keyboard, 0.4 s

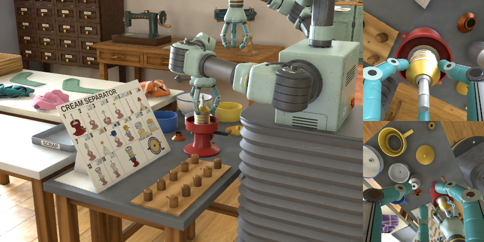R 213 310 1899, 0 100 0, -1 0 -100, 45, tips 0 -30 146, 27 16 146, -27 15 146. L 76 514 1688, 0 100 0, -56 0 83, 56, tips 0 35 146, 32 -18 146, -32 -18 147. Base. Camera 675, 0 32 95, 100 0 0

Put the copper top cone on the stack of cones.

R> a49 f69 s17 e1 L> r32 z12 thumb 0 6 0 index 5 -2 0 middle -4 -3 0
